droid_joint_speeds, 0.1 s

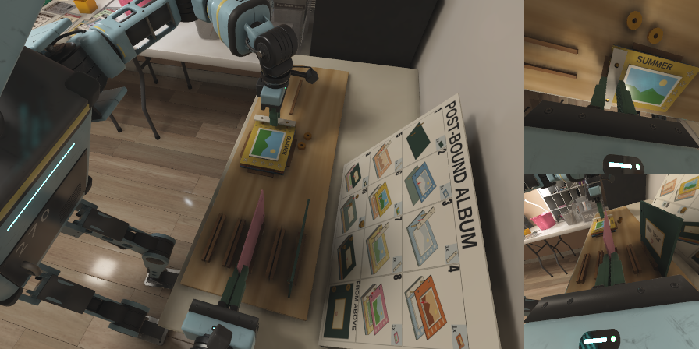R joints 85 46 -66 106 -47 35 -69, 498 -34 902, 5 98 -17, 100 -6 0, 1. L joints 139 69 -109 107 -85 87 -146, 480 393 880, -1 1 -100, -4 -100 -1, 19. Torso joints 340. Camera 589 -180 1436, -15 56 -81, 98 21 -4

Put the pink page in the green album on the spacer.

[0.18, 0.04, -0.02, 0.10, -0.03, -0.02, 0.23, 1.00, -0.09, 0.01, -0.02, 0.00, -0.06, -0.09, 0.00, 1.00, 0.000]
